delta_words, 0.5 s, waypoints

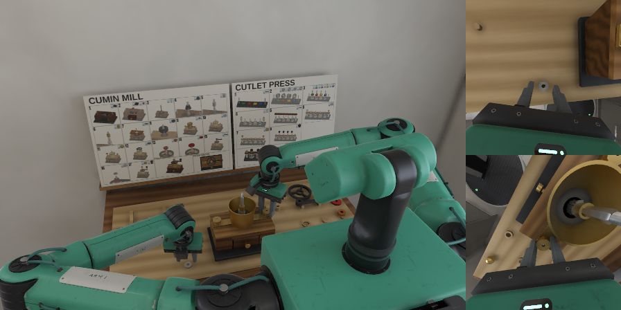R 115 811 897, 0 100 0, -85 0 52, 28. L -142 882 759, 1 97 25, 100 0 -3, 40. Camera 932, 0 55 84, 100 0 0

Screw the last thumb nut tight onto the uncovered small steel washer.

R right 1 away 1 cw 62 close 3 L right 0 tipaway 0
